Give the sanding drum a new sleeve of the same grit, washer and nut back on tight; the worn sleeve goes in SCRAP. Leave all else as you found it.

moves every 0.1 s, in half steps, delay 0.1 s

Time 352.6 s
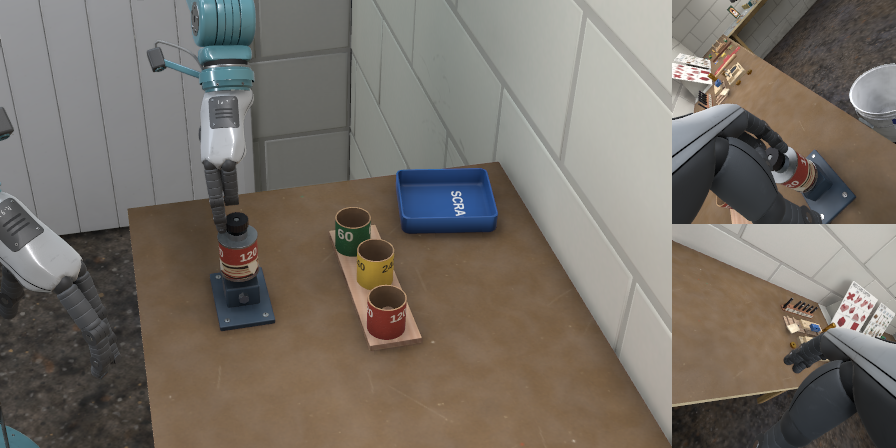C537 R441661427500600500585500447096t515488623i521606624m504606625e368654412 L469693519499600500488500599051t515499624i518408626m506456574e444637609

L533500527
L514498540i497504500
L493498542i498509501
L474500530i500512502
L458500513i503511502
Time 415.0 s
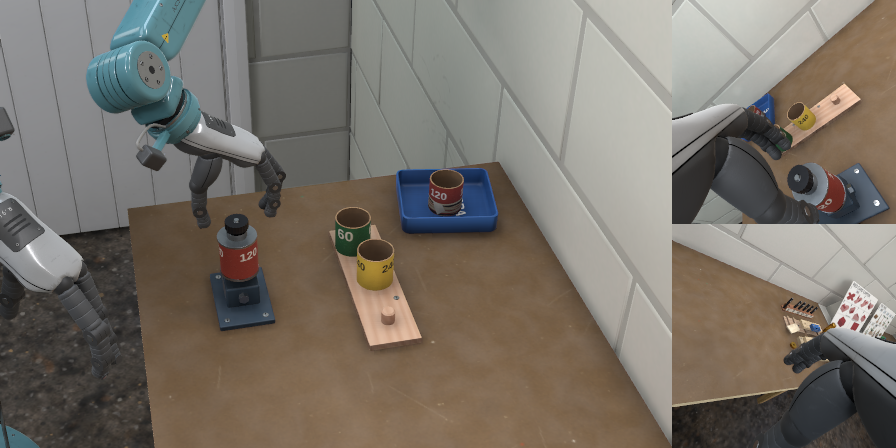C537 R441661427500600500585500447096t515488623i521606624m504606625e368654412 L473691512500600500407500464057t515489625i524417626m506418626e458624573

L500508500t500491500i500511500m500505500
L500508500t500493500i500505500m500505500
L500508500t500497500i500505500m500503500
L500508500t500501500m500501500
L500506500t500493499i500506499m500505499
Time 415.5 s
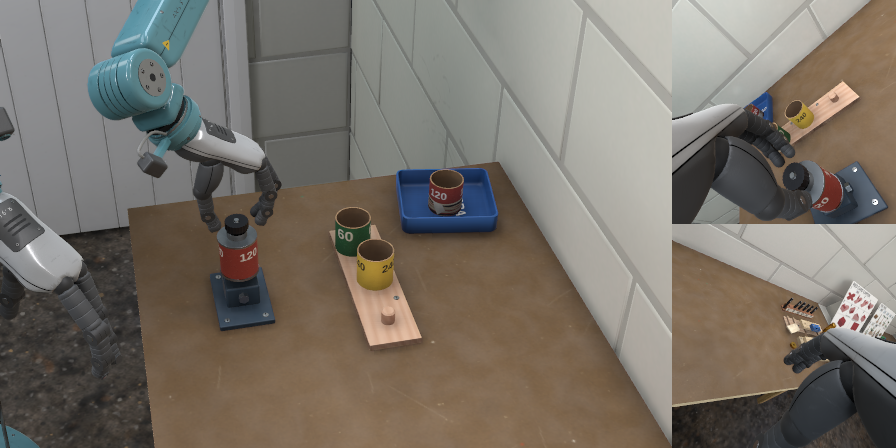C537 R441661427500600500585500447096t515488623i521606624m504606625e368654412 L473693512500600500407500464039t515481625i524427626m506426626e458625572

L500506500t500498500i500501500m500501500
Li500499500
L500504500
Lt500501500
hold
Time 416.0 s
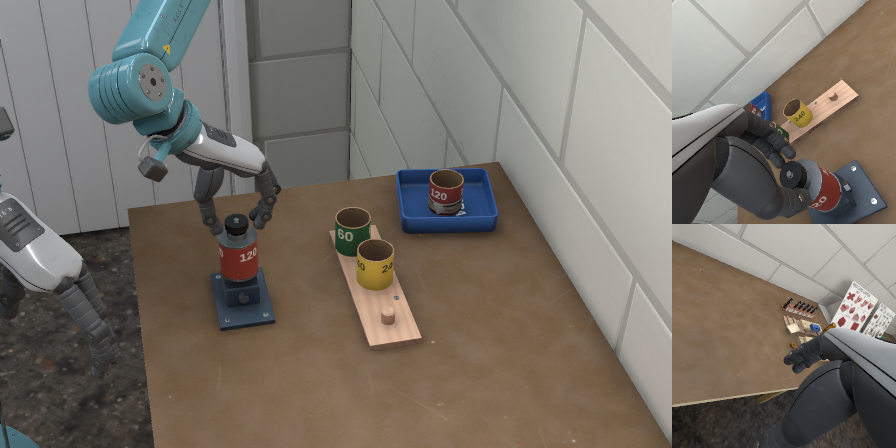C537 R441661427500600500585500447096t515488623i521606624m504606625e368654412 L473694512500600500407500464036t515479625i524428626m506428625e458626572

hold
Lt500494500i500506500m500505500
L497502499
Lt500494500i500506500m500505500
Lt500499500i500501500m500501500
Lt501489497i499506498m500505498
L500500500500502500500t502479493i499510497m500509496
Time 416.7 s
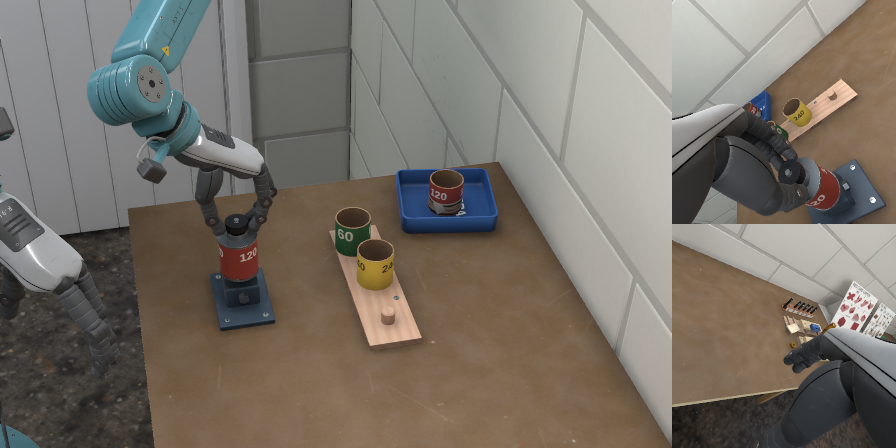C537 R441661427500600500585500447096t515488623i521606624m504606625e368654412 L472694512500600500407500464024t516473625i524434625m506433625e458626572

L502500499499522498500t501486496i499507498m500506498
L503500501499546498500t501485496i499508498m500506498
L503498501500574500500t500483494i499509497m500507497e488488566
L502500499500596500500t500479493i499511497m500508497
L501500497500606500500t499477492
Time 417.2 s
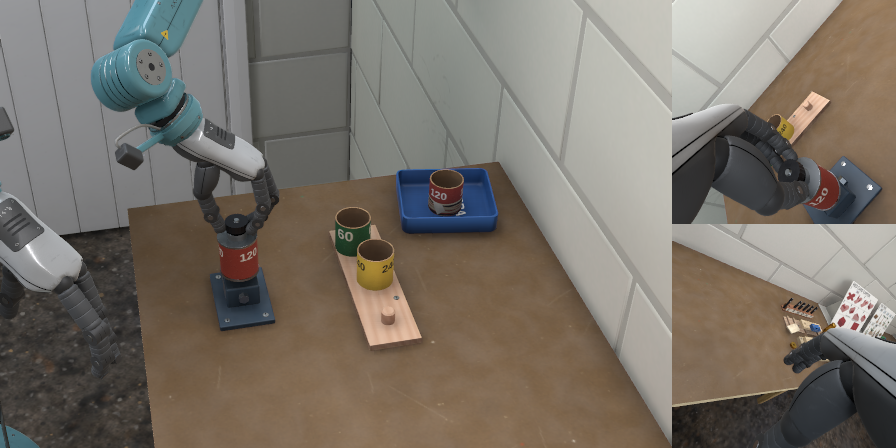C537 R441661427500600500585500447096t515488623i521606624m504606625e368654412 L472695512500600500401500513020t518471624i524435625m506436624e456625585

L502498499500608500500t498476491i498512496m500508497e470494584
L499500498500602500500t497476491m500509497
L499500498498594501500t495477491m500508497e478484546
L499500498498584501500t494478492m501507497
L499498498500574500500t494479493i499511497
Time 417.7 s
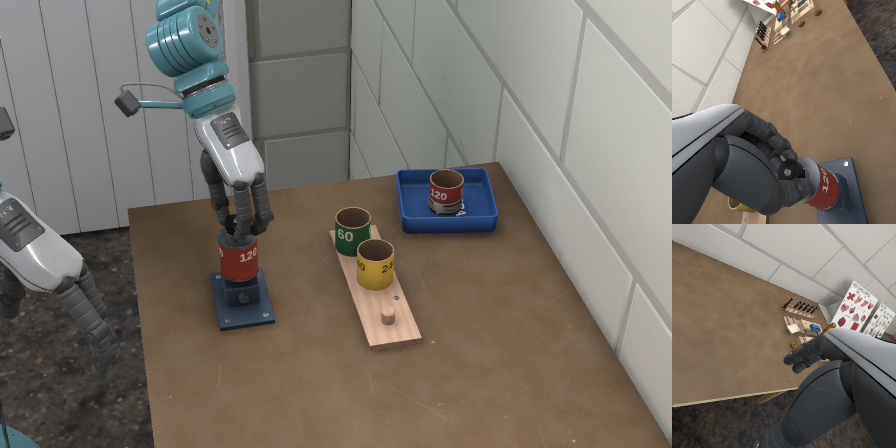C537 R441661427500600500585500447096t515488623i521606624m504606625e368655412 L472695512500600501447499585019t519470624i523435625m505436624e449622600

L499498498500566500500t494483494i499509497m501505498
L498500496500564500500e503510497
L498500496500566500500t493483494e506534493
L497500497500568500500t492483495i499509498
L499498498498568501500t492480493i499508498m500507498
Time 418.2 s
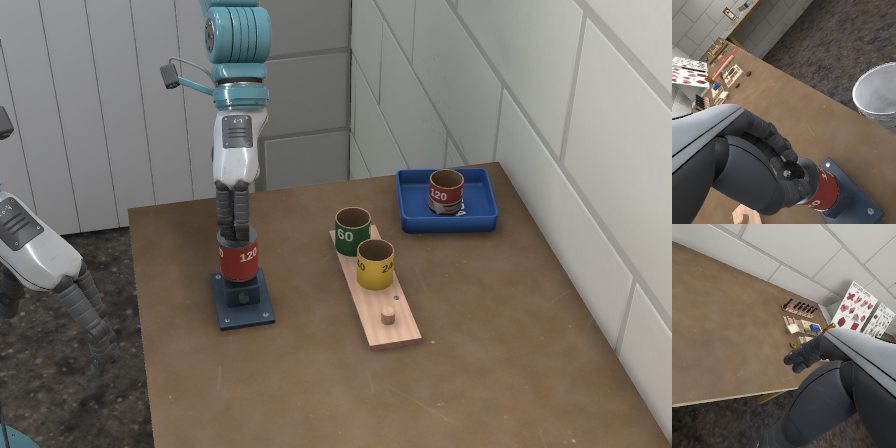C537 R441661427500600500585500447096t515488623i521606624m504606625e368654412 L472695512500600501503499600019t520470624i523437624m506435624e450626599

L501498497498562501500t492479492i499508498m500508497
L504498498499540498500t491480492
Lt489483494i500504499
Lt488485494i500503499m500508497
L507498495500502500500m500507497
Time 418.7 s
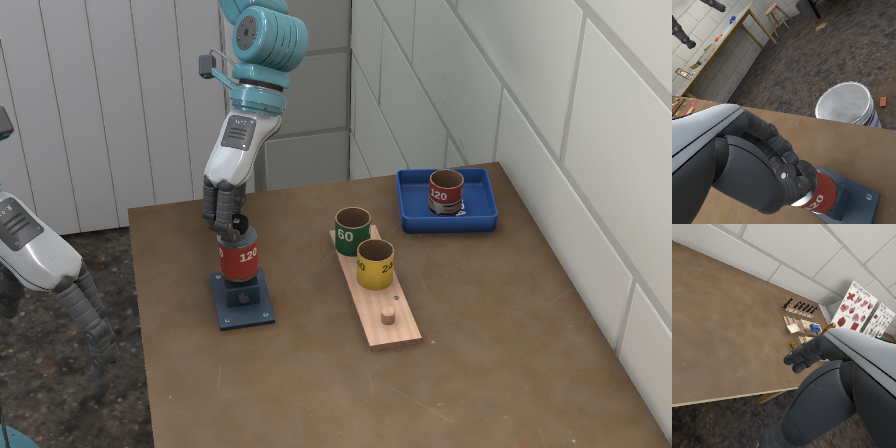C537 R441661427500600500585500447096t515488623i521606624m504606625e368654412 L472694512500600500531500595017t521469624i524439624m506435624e452628595

Lt488487495i499502500m500506498
Lt490487496i499501500
L503498497499504498500t491485495i499502499
L503498497499516498500t492485495
L503500497502526499500
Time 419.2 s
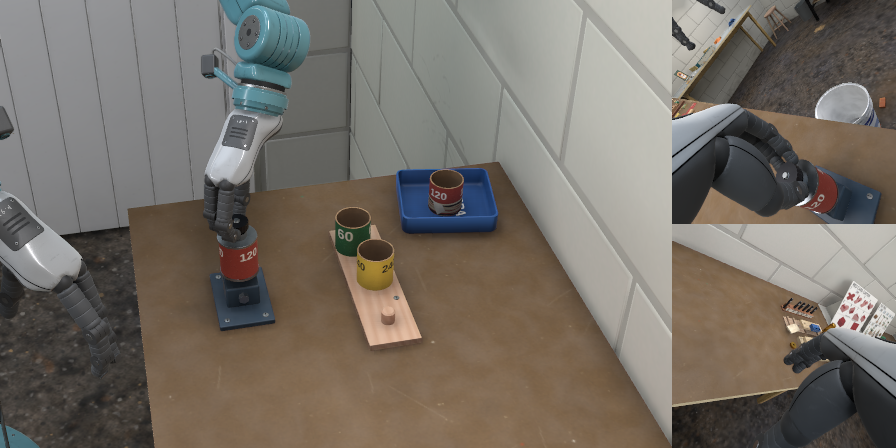C537 R441661427500600500585500447096t515488623i521606624m504606625e368654412 L472694512500600499536501593020t517471624i524437624m506435625e452629595

L502498495502520499500t492484495
L502498495t493481494i499505499m501508497
L502498495500504500500t492479493i499506499
hold
Lt491481493m500508497
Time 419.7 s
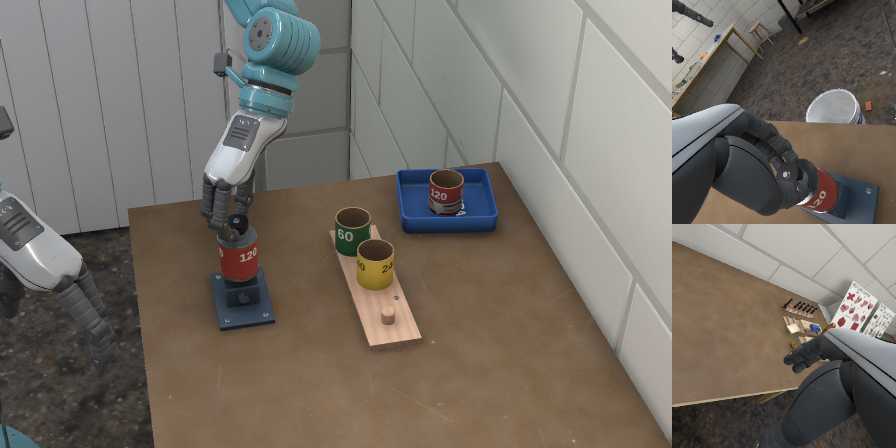C537 R441661427500600500585500447096t515488623i521606624m504606625e368654412 L472694512500600500543500590020t517471624i524437625m507435625e453629593

Lt493486496i500504499m500506498
Lt497495499i500501500m500502500
Lt500501500i500499500m500499500
L501498497i500498500m500498500
L501496497t498501500i500498500m500497500
L501492497t498501500i500497500m500497500
L499486498t497505499i500494500m500494500
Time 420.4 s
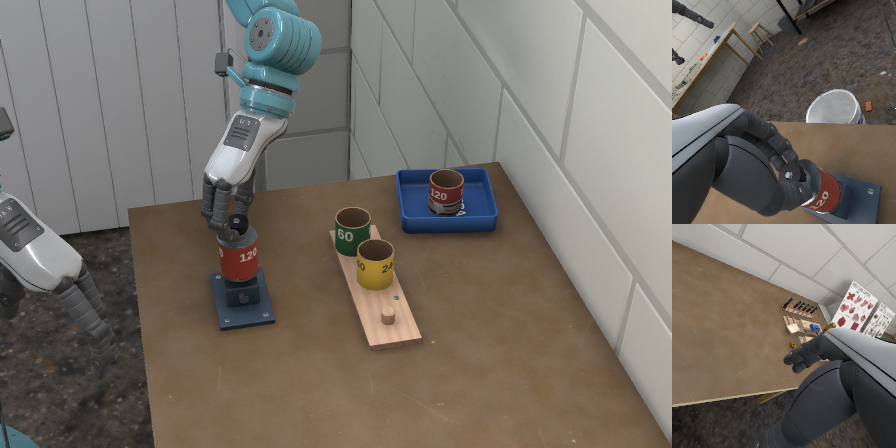C537 R441661427500600500585500447096t515488623i521606624m504606625e368654412 L472694511500600499544501590026t519475625i524435625m507432625e453629592

L498476501t497511499i500488500m500489500
L498464501t497518499i500484500m500485500
L498444501t498518500i500481500m500483500
L501430502t499517500i500481500m500482500
L501432502t500516500i500482500m500482500
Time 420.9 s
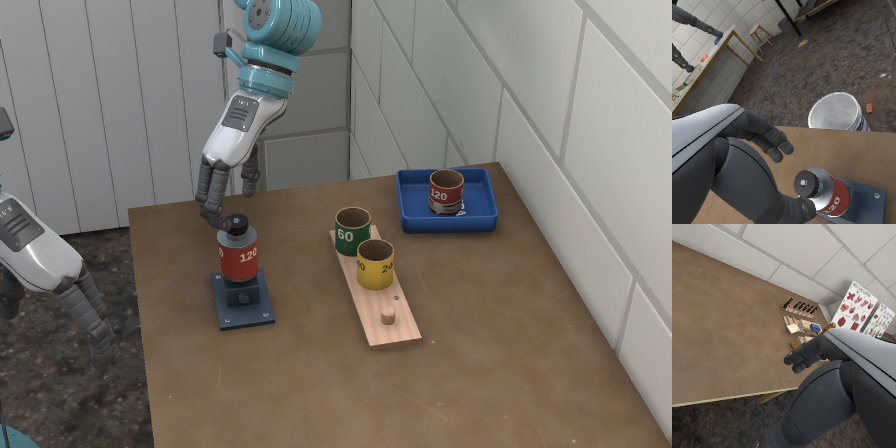C537 R441661427500600500585500447096t515488623i521606624m504606625e368654412 L472683511500600500544500590064t515494624i524415625m507414625e453625594

L500450500t500516499i500486500m500483500e497476503
L499474498
L500492500i500494499
hold
hold
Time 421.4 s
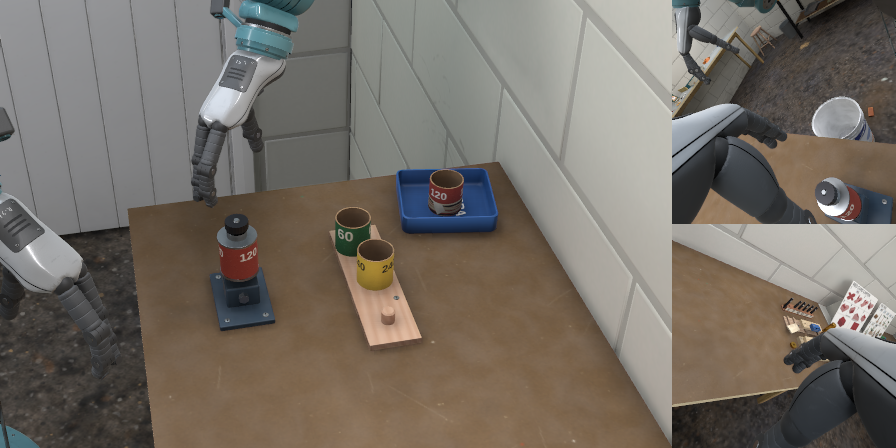C537 R441661427500600500585500447096t515488623i521606624m504606625e368655412 L472674511500600500544500590096t515512623i524396625m507394625e452622594

L500500500
hold
hold
hold
hold
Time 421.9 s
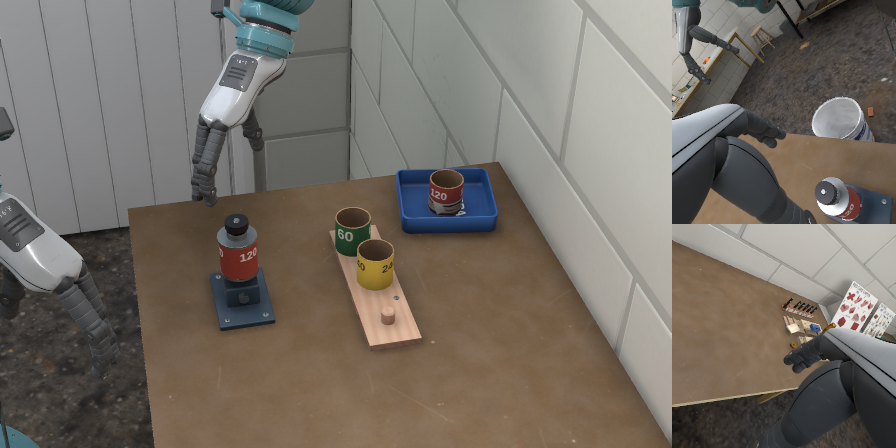C537 R441661427500600500585500447096t515488623i521606624m504606625e368655412 L472674511500600500544500590096t515512623i524394624m507394625e452622594

hold
hold
hold
hold
hold
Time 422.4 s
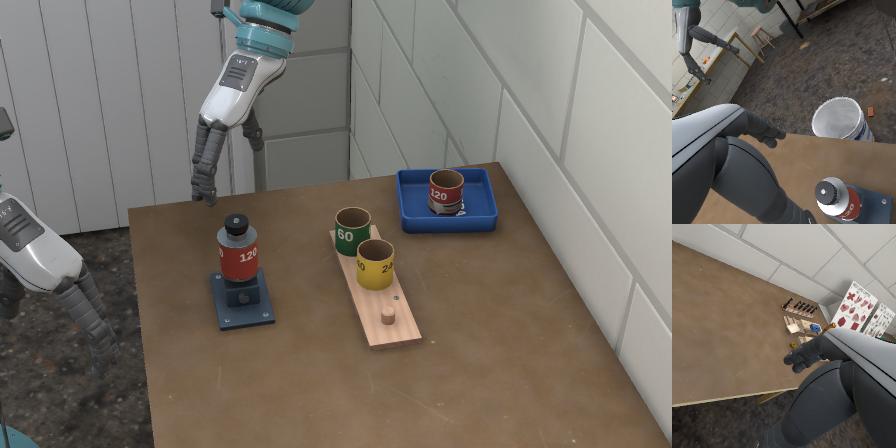C537 R441661427500600500585500447096t515488623i521606624m504606625e368655412 L472674511500600500544500590096t515512623i524394624m507394625e452622594

done
